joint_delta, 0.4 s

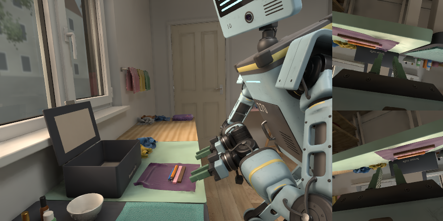R joints 49 26 -84 131 -39 -104 79, 372 -87 54, 88 -10 -46, 11 99 0, 32. L joints 44 39 -75 135 -33 -82 74, 395 113 52, 88 -11 -46, 12 99 0, 29. Torso joints 409. Base. Camera 390 794 389, 14 -98 -14, -99 -13 -5

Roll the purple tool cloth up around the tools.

R481504497460485537529500 L486498492460475527530500 B500500500
